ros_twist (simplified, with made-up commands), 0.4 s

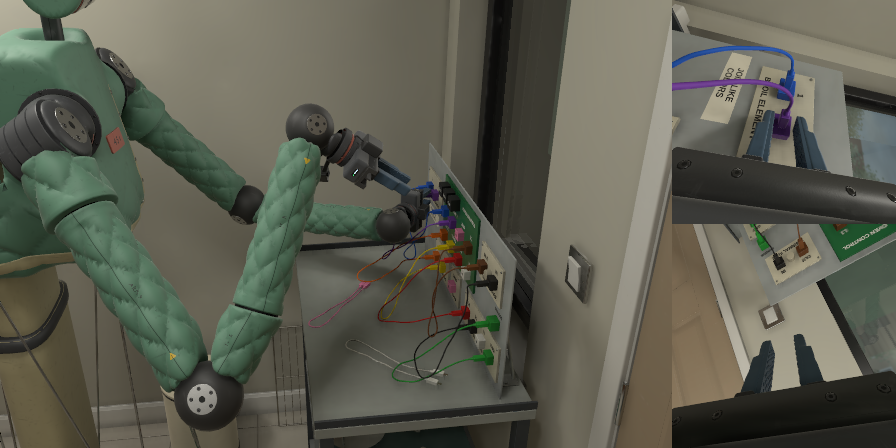R 737 -294 506, 83 -3 -56, 16 97 19, 24. L 910 221 246, 59 81 0, 0 0 100, 24. Base. Camera 501 -1434 983, 8 90 -44, 99 -10 -2

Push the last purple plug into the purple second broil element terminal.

right_twist: {linear: {x: -0.002, y: 0.150, z: -0.127}, angular: {x: -0.05, y: 0.13, z: 0.35}}
right_gripper: {position: 0.024}
left_twist: {linear: {x: -0.020, y: -0.010, z: -0.002}, angular: {x: -0.01, y: 0.00, z: 0.04}}
left_gripper: {position: 0.024}
cmd_vel: {linear: {x: 0.000, y: 0.000}, angular: {z: 0.000}}
